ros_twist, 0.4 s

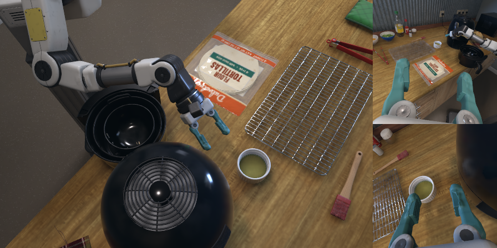R 416 -602 172, 46 -67 -58, -84 -54 -4, 45. L 479 125 429, 12 -97 -22, -98 -9 -15, 72. Camera 354 -914 844, 0 47 -88, 99 -12 -7

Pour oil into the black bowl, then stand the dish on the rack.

right_twist: {linear: {x: 0.101, y: -0.061, z: -0.145}, angular: {x: 0.08, y: -0.01, z: 0.05}}
right_gripper: {position: 0.042}
left_twist: {linear: {x: -0.001, y: -0.001, z: -0.001}, angular: {x: 0.00, y: 0.00, z: 0.00}}
left_gripper: {position: 0.072}
